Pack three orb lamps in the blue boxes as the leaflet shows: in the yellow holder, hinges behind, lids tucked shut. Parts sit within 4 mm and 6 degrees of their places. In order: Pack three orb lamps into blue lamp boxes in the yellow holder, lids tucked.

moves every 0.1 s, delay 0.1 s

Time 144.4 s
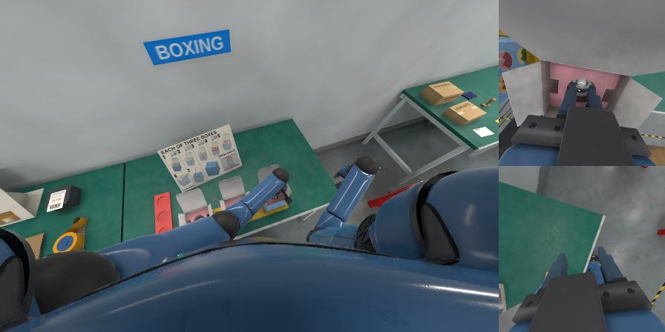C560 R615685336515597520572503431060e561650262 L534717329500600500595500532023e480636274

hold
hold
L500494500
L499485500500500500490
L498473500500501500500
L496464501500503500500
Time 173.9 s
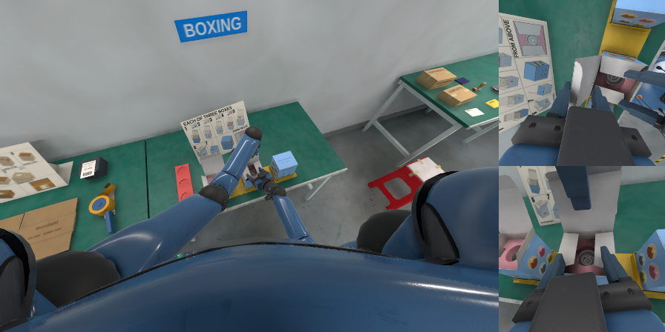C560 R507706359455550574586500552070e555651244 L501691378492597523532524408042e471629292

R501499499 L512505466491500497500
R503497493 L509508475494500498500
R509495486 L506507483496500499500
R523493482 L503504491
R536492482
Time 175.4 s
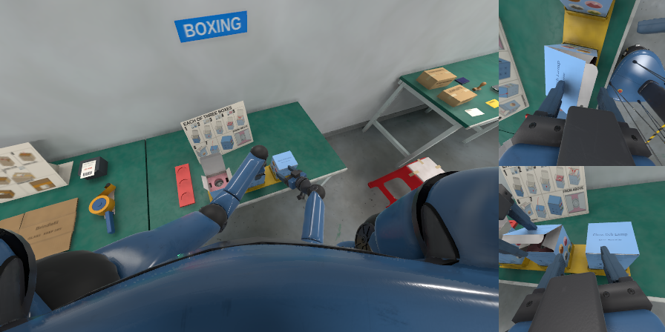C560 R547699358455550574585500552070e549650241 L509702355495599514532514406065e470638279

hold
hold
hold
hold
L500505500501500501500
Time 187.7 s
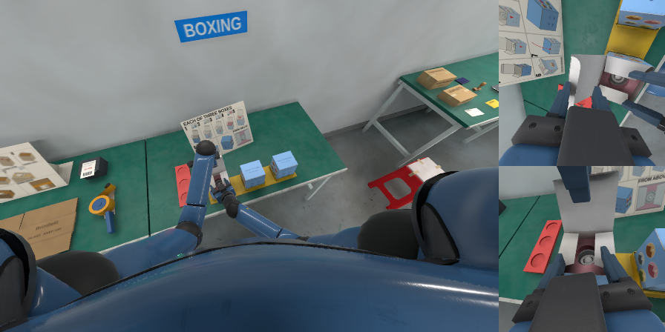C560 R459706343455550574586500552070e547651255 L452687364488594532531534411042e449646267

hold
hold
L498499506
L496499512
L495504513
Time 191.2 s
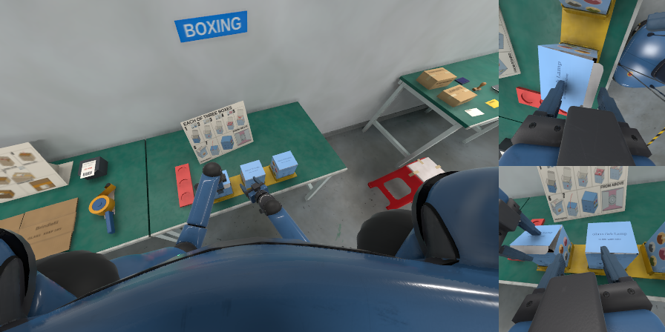C560 R499699341455550574586500552070e565648231 L460707339495599514532515406065e448650252

L498500506501500501500
L498499505502500501500
L498499505503500501500
L498498506503500501500
L498498507
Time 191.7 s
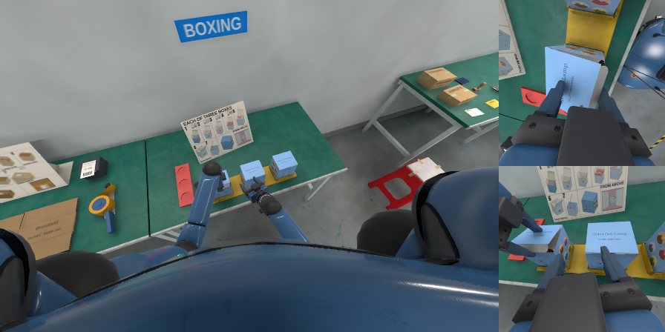C560 R499699341455550574586500552070e564648232 L459707342494598518532519407065e448650253

L497499507
L498501505497500499500
L500502502495500498500
L500502501494500498500
L500503499493500498500
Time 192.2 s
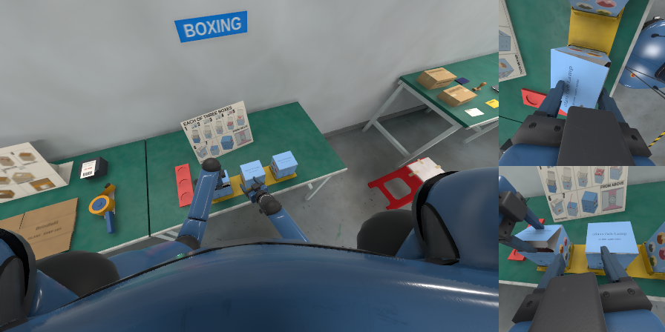C560 R499699341455550574586500552070e565648232 L458707344495599514532514406065e449649257

L500502500494500498500
L500501499495500498500
L500500499497500499500
L501501498497500499500
L501502496
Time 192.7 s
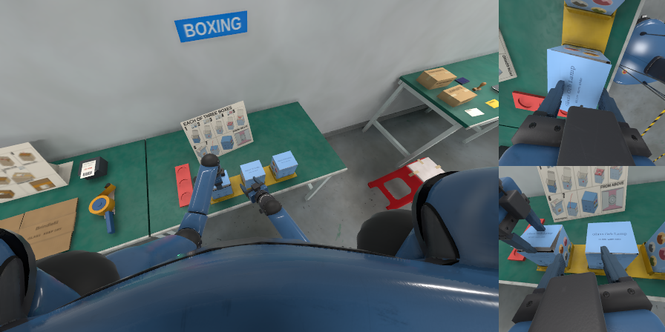C560 R499699341455550574586500552070e565648231 L459708344498600504532505405065e449648262

L501501495498500500500
L503500490498500500500
L505500486498500499500
L506500481
L507501480
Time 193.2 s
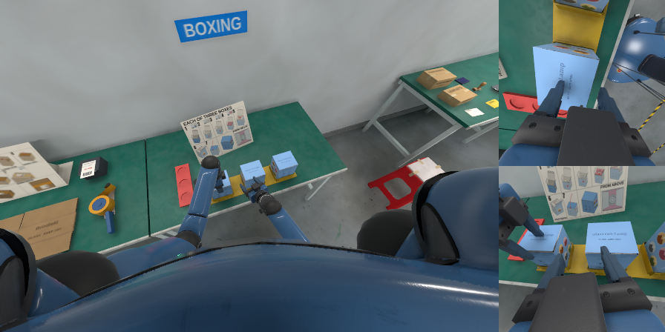C560 R499699341455550574586500552070e565648231 L460708339499600501532501405065e449648260

L506503482
L504503487
L502502494
L501501498
hold
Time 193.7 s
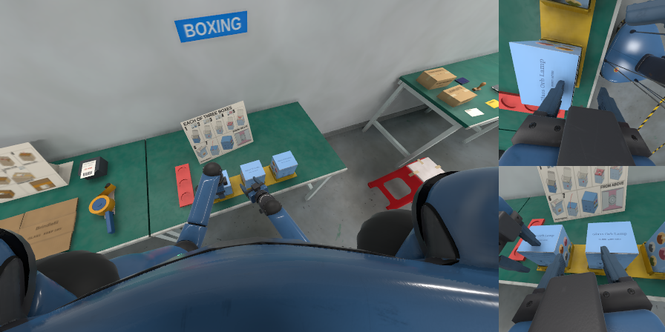C560 R499699341455550574586500552070e565648232 L462709332500600501532501405065e448650253

hold
hold
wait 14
L500498499
L500495499
L500493500
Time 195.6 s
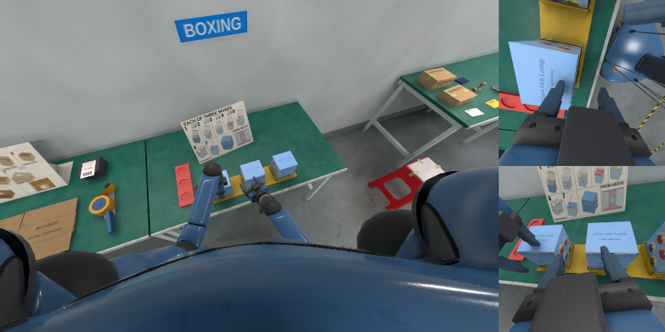C560 R499699341455550574586500552070e565648231 L463708332500600501532501405065e448650253

L500493501
L501495501
hold
hold
hold
R503495493500500500524 L500493499
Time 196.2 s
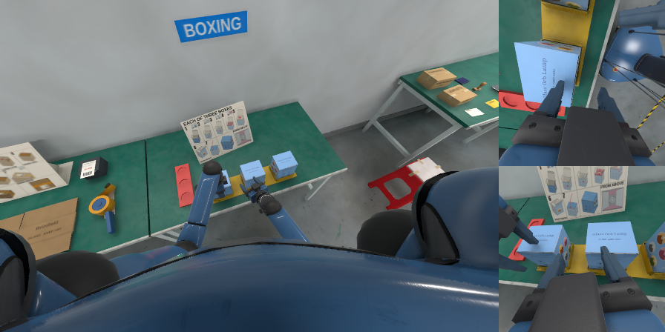C560 R499699341455550574586500552070e565648231 L463706332500600501532501405065e448650253

R506488486 L500486497500500500529
R508479476 L504479489
R510473470 L507474479
R509477473 L509473474
R506485482 L509475473
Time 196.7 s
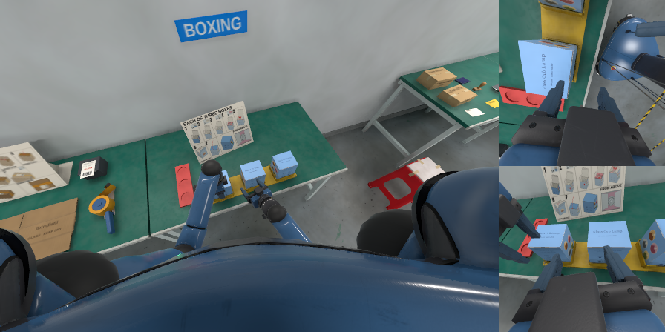C560 R502691331455550574586500552088e572644222 L464697327500600501532501405065e448650249

R503493492 L507482479499500500500
L504489488
R499500502 L502495495
hold
hold
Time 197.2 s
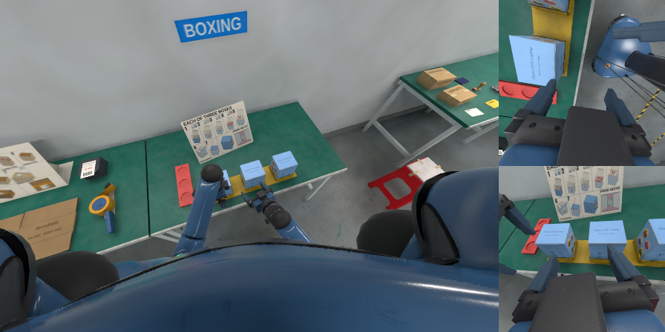C560 R504687327455550574586500552094e575642219 L467689318499600500532501405094e447651243

hold
hold
hold
hold
hold
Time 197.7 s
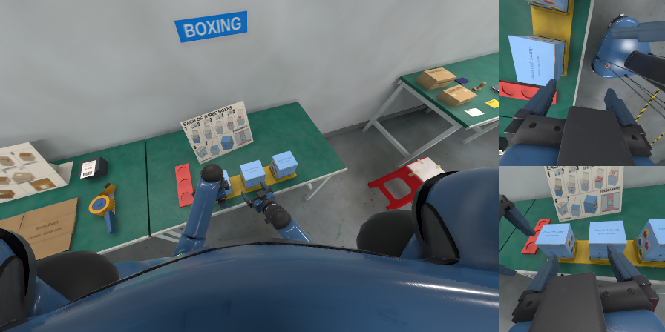C560 R504687327455550574586500552094e575642219 L468689318500600500532500405094e447651243

hold
hold
hold
hold
hold
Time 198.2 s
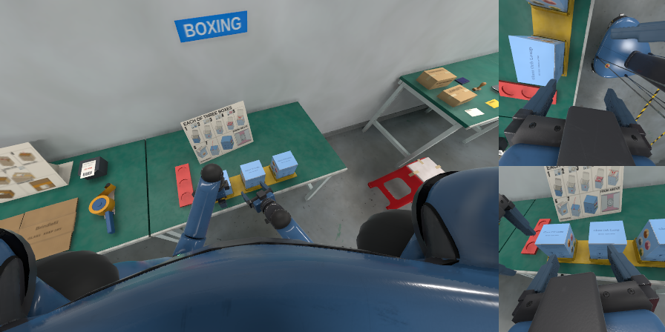C560 R504687327455550574586500552094e575642219 L468689318500600500532500405094e447651243

hold
hold
hold
hold
hold
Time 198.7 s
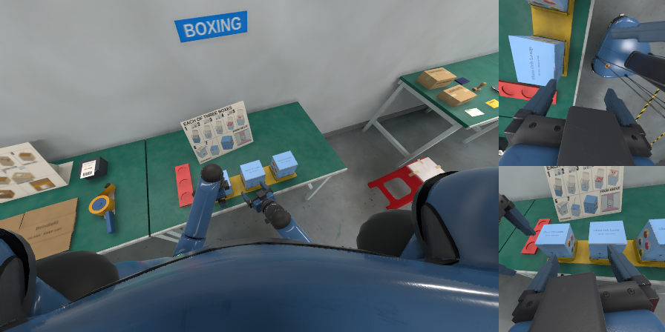C560 R504687327455550574586500552094e575642219 L468689318500600500532500405094e447651243

done
